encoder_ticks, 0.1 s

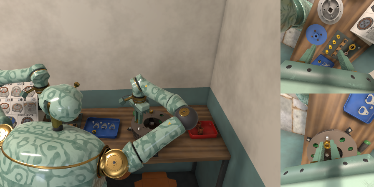R joints 143 49 -108 112 -101 110 -116, 482 -224 156, 0 0 -100, 65 76 0, 18. L joints 138 53 -81 131 -98 127 -12, 358 200 205, 0 0 -100, 77 64 0, 66. Torso joints 170. Base. Camera -513 -494 991, 81 22 -55, 27 -96 2
3675,2603,814,3323,903,3300,732,18,3623,2655,1123,3542,932,3491,1914,66,170,0,0,2048

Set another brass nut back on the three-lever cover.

3648,2610,811,3340,891,3271,756,0,3624,2655,1123,3542,932,3491,1914,66,170,0,0,2048
